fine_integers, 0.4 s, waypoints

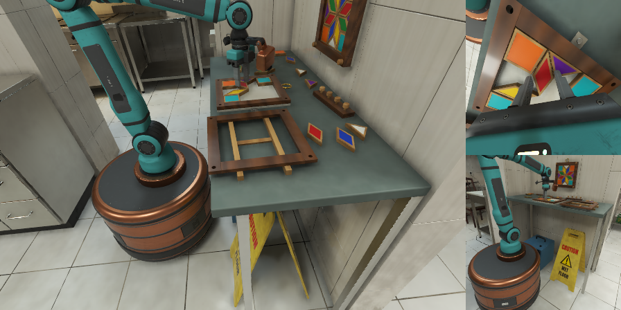R 497 -53 895, 0 0 -100, 72 70 0, 43. Camera 396 -921 1232, 4 78 -63, 99 -10 -6
49741,-5286,89454,12210,28940,-3,4317

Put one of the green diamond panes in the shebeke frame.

51930,-3495,91454,10750,29529,-9,4817
